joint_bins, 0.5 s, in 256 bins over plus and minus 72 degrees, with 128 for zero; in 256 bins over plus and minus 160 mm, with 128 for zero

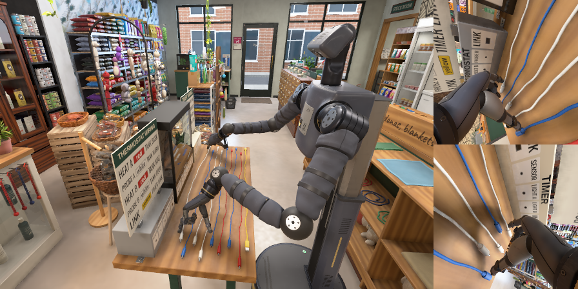R joints 20 42 -30 96 3 -78 14, 542 -423 900, -9 -62 -78, 99 0 -12, 72, tips 15 -12 123, 15 106 124, 6 43 74, -10 40 66, -21 39 59. L joints 26 31 -40 99 -5 -90 21, 540 305 899, -10 61 -79, -99 0 12, 72, tips 15 12 123, 16 -105 123, 6 -43 75, -10 -40 66, -21 -39 60. Torso joints 798. Base. Camera 388 901 1526, 10 -91 -41, -99 -11 0

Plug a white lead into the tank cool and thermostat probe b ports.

131 129 129 131 131 124 125 191 128 128 128 128 128 128 128 128 128 128 128 128 128 128 128 132 129 128 131 131 123 126 191 128 128 128 128 128 128 128 128 128 128 128 128 128 128 128 128 128 128 128
